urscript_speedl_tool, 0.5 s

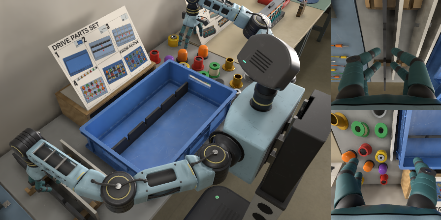R 120 761 1192, 0 100 0, -62 0 -78, 112, tips 19 -66 131, 19 66 131, -19 66 131, -19 -66 131. L -398 868 480, 0 100 0, 62 0 78, 21, tips 19 19 131, 19 -19 131, -19 -19 131, -19 19 132. Base. Camera 1021, 0 73 68, 100 0 0

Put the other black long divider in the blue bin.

speedl(in_tool([-0.004, 0.005, 0.000, 0.00, 0.00, 0.00]), a=5) # right
rq_move(0) # right
set_thumb([0.000, 0.000, 0.000]) # right
set_index([0.000, 0.000, 0.000]) # right
set_middle([0.000, 0.000, 0.000]) # right
set_ring([0.000, 0.000, 0.000]) # right
speedl(in_tool([0.004, -0.005, 0.004, 0.00, -0.01, 0.00]), a=5) # left
rq_move(205) # left
set_thumb([0.000, 0.000, 0.000]) # left
set_index([0.000, 0.000, 0.000]) # left
set_middle([0.000, 0.000, 0.000]) # left
set_ring([0.000, 0.000, 0.000]) # left
set_base([-0.002, -0.001, 0.002])
